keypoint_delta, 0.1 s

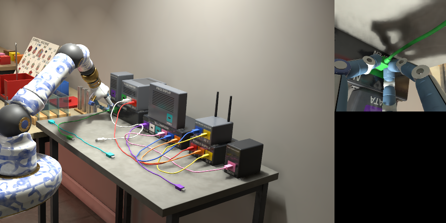R -241 611 2084, 37 85 38, -66 -4 75, 5, tips 0 -22 145, 3 2 145, -6 2 146. Base. Camera 653, 2 28 96, 100 -6 0

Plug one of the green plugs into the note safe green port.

R499501499529501468471498533t500536476i461477450m543477447 B500500500
